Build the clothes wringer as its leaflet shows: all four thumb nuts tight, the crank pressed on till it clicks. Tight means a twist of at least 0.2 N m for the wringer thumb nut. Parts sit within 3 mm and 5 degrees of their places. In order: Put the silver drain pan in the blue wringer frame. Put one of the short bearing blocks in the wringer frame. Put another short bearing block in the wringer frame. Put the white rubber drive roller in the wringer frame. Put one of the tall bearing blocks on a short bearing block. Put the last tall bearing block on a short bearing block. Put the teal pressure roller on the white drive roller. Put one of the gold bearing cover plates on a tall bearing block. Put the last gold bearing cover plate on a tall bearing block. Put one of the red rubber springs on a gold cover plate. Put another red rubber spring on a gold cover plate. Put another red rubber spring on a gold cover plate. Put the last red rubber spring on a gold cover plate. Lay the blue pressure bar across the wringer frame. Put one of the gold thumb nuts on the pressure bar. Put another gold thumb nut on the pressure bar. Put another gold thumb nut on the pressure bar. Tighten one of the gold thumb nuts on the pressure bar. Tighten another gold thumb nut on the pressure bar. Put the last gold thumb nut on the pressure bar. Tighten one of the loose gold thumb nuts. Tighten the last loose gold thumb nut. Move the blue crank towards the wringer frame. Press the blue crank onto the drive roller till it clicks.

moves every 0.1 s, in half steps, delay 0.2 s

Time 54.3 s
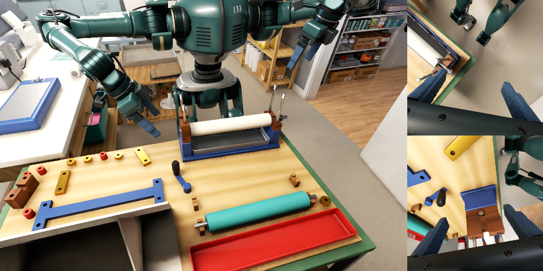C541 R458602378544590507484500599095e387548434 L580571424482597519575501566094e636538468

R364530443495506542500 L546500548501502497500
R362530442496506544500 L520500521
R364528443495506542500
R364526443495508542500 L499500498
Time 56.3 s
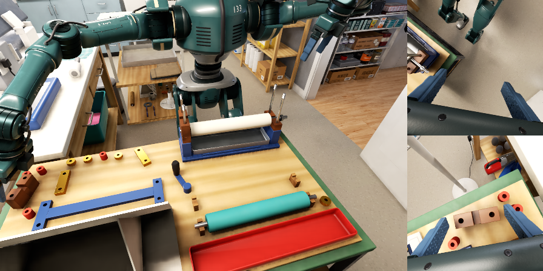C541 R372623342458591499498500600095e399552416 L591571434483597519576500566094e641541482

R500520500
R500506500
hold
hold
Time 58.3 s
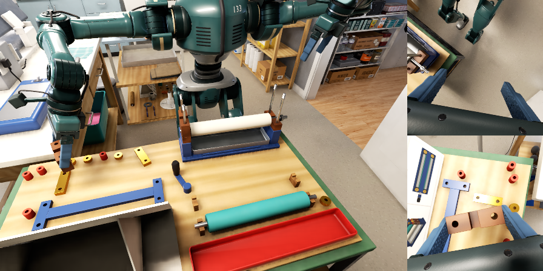C541 R412600353469590469431501572084e387548433 L590571434483597519576500566094e641541482

R624444536500436500500
R624444536502434499500e514472485
R624446536502436499500
R624444536502436499500
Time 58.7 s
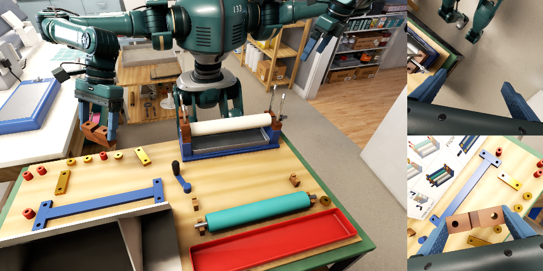C541 R438588361485590459406500533084e388545432 L590571434483597519576500566094e641541482

R627444537502436499500
R625444538500436500500e534460465
R626444539500436500500e541452465
R626450541500434500500e548454462
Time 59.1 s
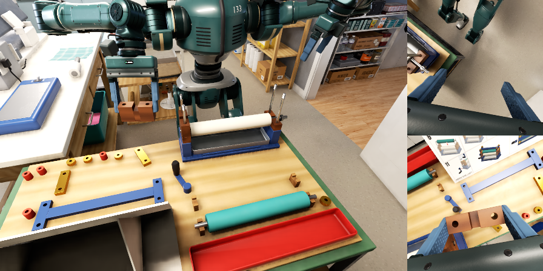C541 R464577369505590457401499487084e394537426 L590571434483597519576500566094e641541482

R629456543502434499500e555458458
R633470543502432499500e563462455
R636484544502430499500
R634498545499430498500
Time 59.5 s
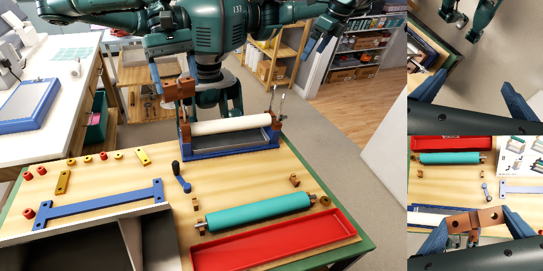C541 R491568378523591465418498442084e406528417 L590571434483597519576500566094e641541482

R634510547501430497500
R634516547501430497500
R632518546499432498500e600502453
R631518548499432498500e608506459
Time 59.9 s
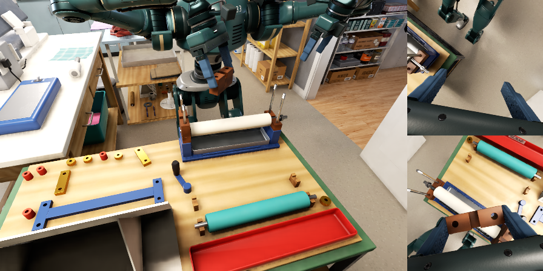C541 R520569388538591481458499409084e423526406 L590571434483597519576500566094e641541482

R629518549502432499500e616518462
R614516541502438499500e609524471
R592514534499450498500
R556508521499470498500
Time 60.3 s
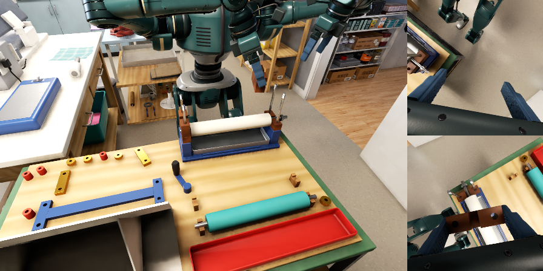C541 R546573399541591502505500400084e447528398 L591571434483597519576500566094e641541482

R524504509
hold
hold
hold
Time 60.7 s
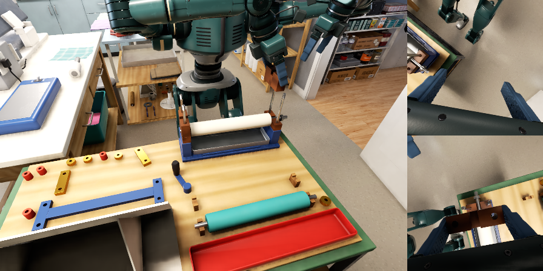C541 R553574401541591507519499402084e454530397 L590571434483597519576500566094e641541482

hold
R522504503501498497500
R542510505
R535514503
R513516500
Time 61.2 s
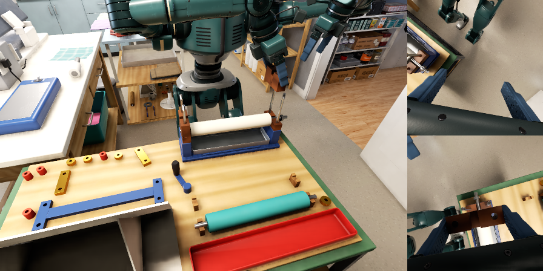C541 R556574402542590508520500402084e458531396 L590571434483597519576500566094e641541482

R500514500
R498512501
R500508500
hold
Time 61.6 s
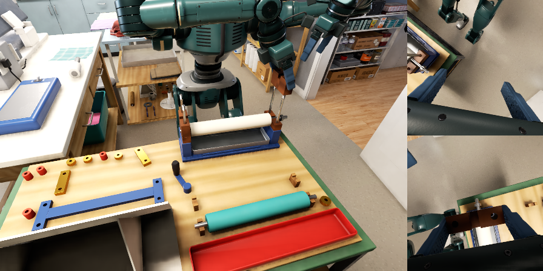C541 R559578402543590508519500402084e460533396 L590571434483597519576500566094e641541482

hold
hold
R500526500
R500554500
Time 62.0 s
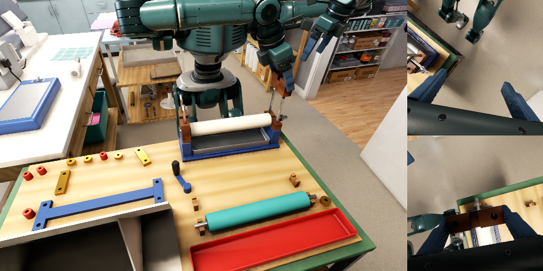C541 R559578402542590508519500402084e460533396 L590571434483597519576500566094e641541482

R500572500
R499574498
R500572500
R500570500
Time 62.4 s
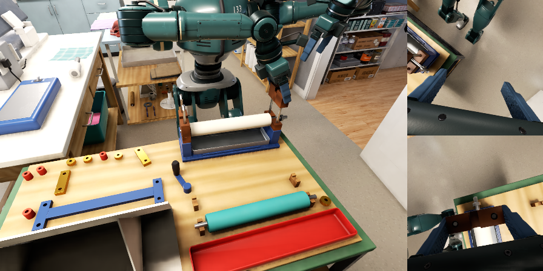C541 R559592402542590508520500402084e460539394 L590571434483597519576500566094e641541482

R500554500
R500534500
R500516500e500500500
hold
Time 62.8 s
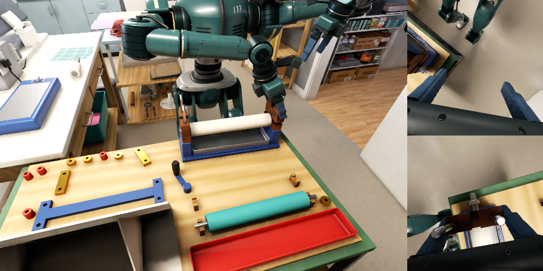C541 R559604402543590508519500402084e460545393 L590571434483597519576500566094e641541482

hold
hold
hold
R500502500500500500514
R500502500500500500510
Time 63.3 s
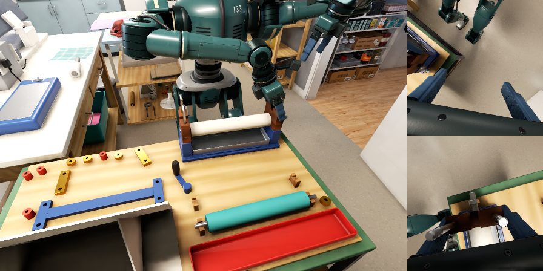C541 R559604402543590508519500402084e460544394 L590571434483597519576500566094e641541482

hold
hold
R487494498
R463484491
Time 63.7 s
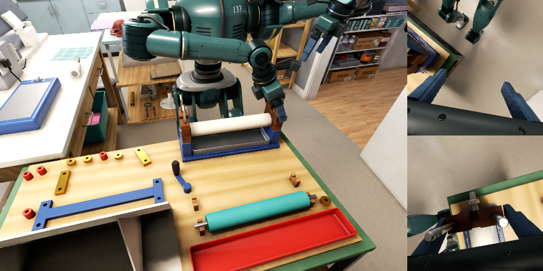C541 R559604402543590508520500402094e460545394 L590571434483597519576500566094e641541482

R442478473496502501500
R436480448491502505500
R443488420485504512500
R459498392480506515500
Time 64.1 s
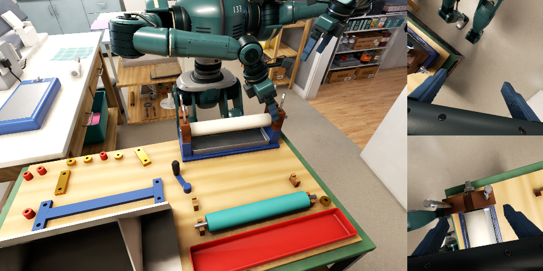C541 R549601396541591505519497402094e450542394 L590571434483597519576500566094e641541482

R472506374474506517500
R476506369470504519500
R474506369470504519500e530490500
R474504369470502519500e534490501
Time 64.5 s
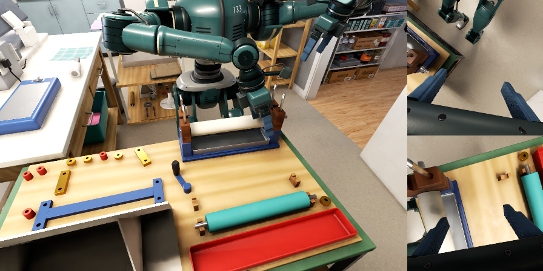C541 R542601371530594487516482403094e451541394 L591571434483597519575500566094e641541482

R474504369469502519500
R477504371469500519500
R479504384472500516500
R482502405477500512500
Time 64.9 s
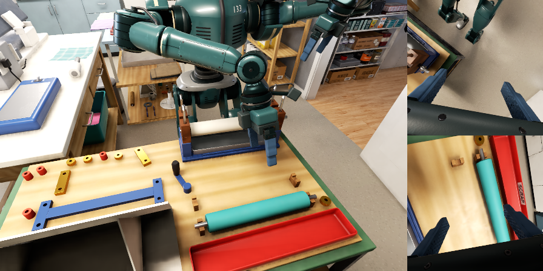C541 R536602343517593467519464409094e459540394 L590571434483597519576500566094e641541482

R489502438484500508500
R497502473
hold
hold
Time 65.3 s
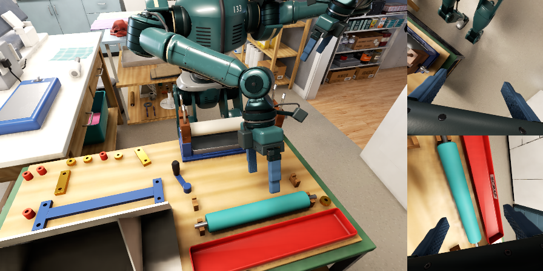C541 R533602329511589456521455413094e464543394 L590571434483597519576500566094e641541482

R500500500
R500500500500500500461
hold
hold
hold
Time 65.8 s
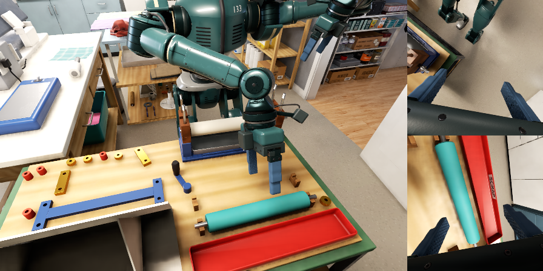C541 R534602329511589456522455413085e464543394 L590571434483597519576500566094e641541482

hold
hold
hold
hold
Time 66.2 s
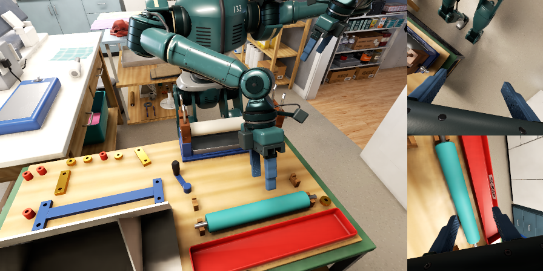C541 R534602329511589456522455413055e464543394 L590571434483597519576500566094e641541482

R500514500
R500540500
R500570500
R500592500
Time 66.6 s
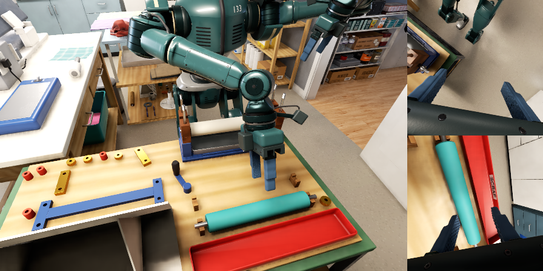C541 R534606329511589456522455413055e464544394 L590571434483597519576500566094e641541482

R501594496
R504578486
R507556483
R503536484
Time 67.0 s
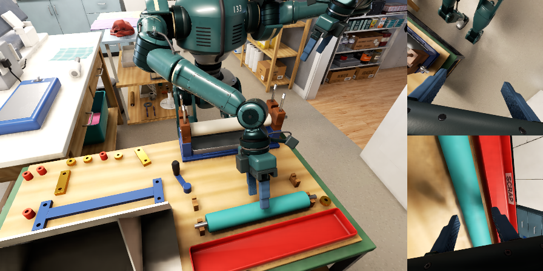C541 R534624328511589456521455413055e468555394 L590571434483597519576500566094e641541482

R503520490
R501508496
hold
R500500500498500501500
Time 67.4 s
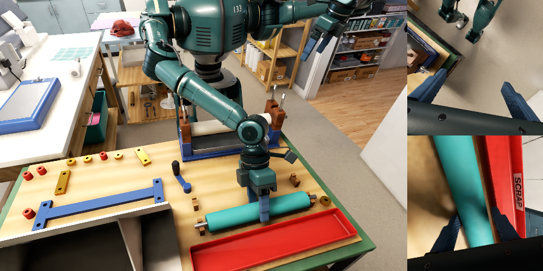C541 R535630326512589456521455413055e471559394 L590571434483597519576500566094e641541482

hold
hold
R500500500500500500479
hold
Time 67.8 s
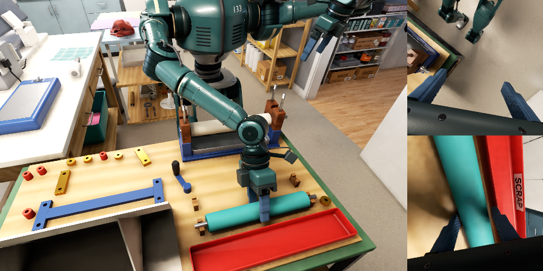C541 R535630326511589456522454414055e471559394 L590571434483597519576500566094e641541482

hold
hold
R500484500
R499454504502500499500
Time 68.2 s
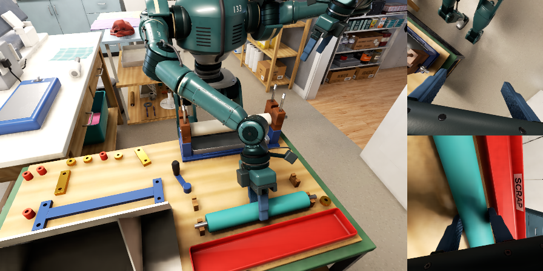C541 R535630326511589456522454414044e471559394 L590571434483597519576500566094e641541482

R501422523506500500500
R501402559514502504500
R501402589521502506500
R501406601525502506500e476430504
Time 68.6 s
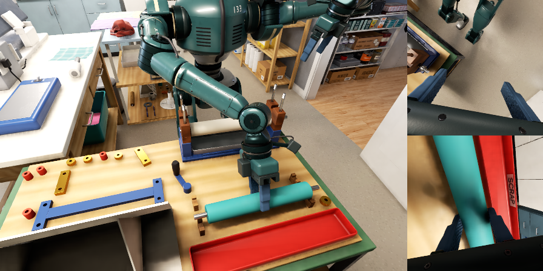C541 R535617332510592461522460411044e467551394 L590571434483597519576500566094e641541482

R500410606527504505500e482434508
R500408606527504505500
R500408606527502505500
R502408605530502507500
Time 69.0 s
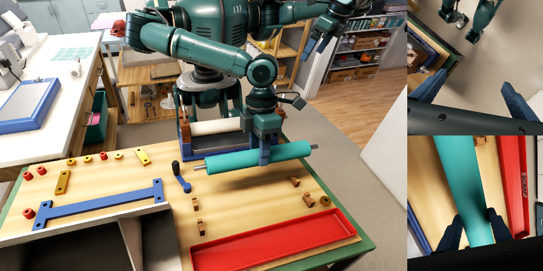C541 R534599353505598479521478405044e462537395 L591571434483597519576500566094e641541482

R501416597527504505500
R502430580520502504500
R499454553514500504500
R500476525
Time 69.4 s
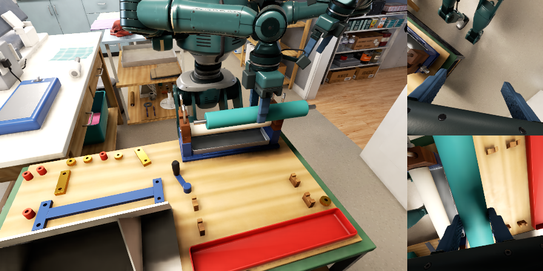C541 R534583373501600497520497402044e461529397 L591571434483597519576500566094e641541482

hold
hold
hold
R482496523
R466496548
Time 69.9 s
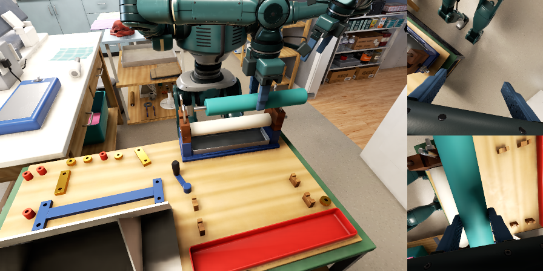C541 R534580376499600500520500402044e462528398 L591571434483597519576500566094e641541482

R450500570
R445512580e432488506
R453538567e448502501
R468564543e475520494
